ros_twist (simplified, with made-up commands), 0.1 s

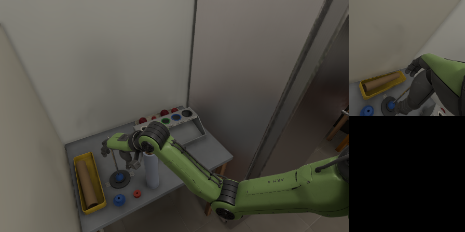R 662 -175 267, 23 1 -97, 97 -8 23, 77, tips 15 1 124, 24 93 125, 6 93 125, -10 40 66. Base. Camera 332 137 813, 28 -71 -64, -92 -38 2

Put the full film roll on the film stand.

twist: {linear: {x: -0.064, y: -0.062, z: 0.028}, angular: {x: 0.44, y: 0.06, z: -0.54}}
gripper: {position: 0.077}
thumb: {thumb_x: 0.000, thumb_y: 0.000, thumb_z: 0.000}
index: {index_x: 0.000, index_y: 0.000, index_z: 0.000}
middle: {middle_x: 0.000, middle_y: 0.000, middle_z: 0.000}
ring: {ring_x: 0.000, ring_y: 0.000, ring_z: 0.000}
cmd_vel: {linear: {x: 0.000, y: 0.000}, angular: {z: 0.00}}
